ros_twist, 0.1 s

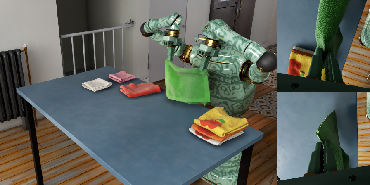R 447 -116 1051, 23 10 -97, -97 1 -23, 3. L 445 113 1051, 24 -11 -96, -97 1 -24, 8. Base. Camera 1642 1023 1553, -59 -70 -40, -76 65 0

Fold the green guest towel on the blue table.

right_twist: {linear: {x: -0.128, y: -0.002, z: 0.008}, angular: {x: -0.07, y: -0.06, z: 0.01}}
right_gripper: {position: 0.000}
left_twist: {linear: {x: -0.137, y: 0.004, z: 0.006}, angular: {x: -0.02, y: -0.06, z: -0.01}}
left_gripper: {position: 0.005}
cmd_vel: {linear: {x: 0.000, y: 0.000}, angular: {z: 0.00}}
